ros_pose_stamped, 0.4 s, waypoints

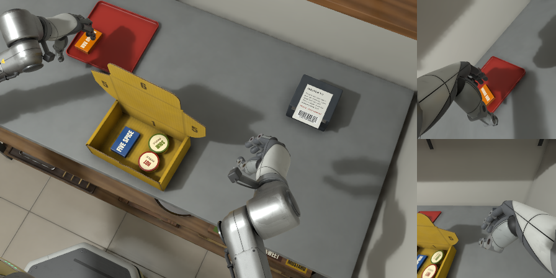R 552 -394 276, 14 56 -82, 97 -25 -1, 22, tips 15 32 134, 25 70 136, 6 70 135, -11 70 131. L 708 185 110, 2 5 -100, -96 30 0, 91, tips 10 3 133, 25 -105 135, 7 -104 135, -11 -105 131. Base. Camera 202 -469 1253, 33 16 -93, 42 -91 -1
right_pose: {position: {x: 0.5522, y: -0.3940, z: 0.2761}, orientation: {x: -0.755, y: -0.583, z: -0.236, w: 0.186}}
right_gripper: {position: 0.0220}
right_thumb: {thumb_x: 0.0154, thumb_y: 0.0315, thumb_z: 0.1339}
right_index: {index_x: 0.0252, index_y: 0.0695, index_z: 0.1355}
right_middle: {middle_x: 0.0062, middle_y: 0.0699, middle_z: 0.1353}
right_ring: {ring_x: -0.0110, ring_y: 0.0701, ring_z: 0.1313}
left_pose: {position: {x: 0.7081, y: 0.1853, z: 0.1099}, orientation: {x: -0.593, y: 0.804, z: 0.016, w: 0.023}}
left_gripper: {position: 0.0910}
left_thumb: {thumb_x: 0.0099, thumb_y: 0.0029, thumb_z: 0.1334}
left_index: {index_x: 0.0250, index_y: -0.1047, index_z: 0.1352}
left_middle: {middle_x: 0.0069, middle_y: -0.1040, middle_z: 0.1351}
left_ring: {ring_x: -0.0112, ring_y: -0.1053, ring_z: 0.1311}
base: {forward: 0.0000, left: 0.0000, turn_left: 0.000}

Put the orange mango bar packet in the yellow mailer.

right_pose: {position: {x: 0.5522, y: -0.3943, z: 0.2760}, orientation: {x: -0.755, y: -0.583, z: -0.236, w: 0.186}}
right_gripper: {position: 0.0219}
right_thumb: {thumb_x: 0.0159, thumb_y: 0.0320, thumb_z: 0.1332}
right_index: {index_x: 0.0252, index_y: 0.0703, index_z: 0.1352}
right_middle: {middle_x: 0.0065, middle_y: 0.0701, middle_z: 0.1353}
right_ring: {ring_x: -0.0110, ring_y: 0.0703, ring_z: 0.1313}
left_pose: {position: {x: 0.7925, y: 0.2126, z: 0.0907}, orientation: {x: -0.667, y: 0.745, z: 0.013, w: 0.026}}
left_gripper: {position: 0.0906}
left_thumb: {thumb_x: 0.0095, thumb_y: 0.0027, thumb_z: 0.1334}
left_index: {index_x: 0.0250, index_y: -0.1049, index_z: 0.1351}
left_middle: {middle_x: 0.0069, middle_y: -0.1034, middle_z: 0.1351}
left_ring: {ring_x: -0.0112, ring_y: -0.1053, ring_z: 0.1309}
base: {forward: -0.0002, left: -0.0001, turn_left: 0.000}
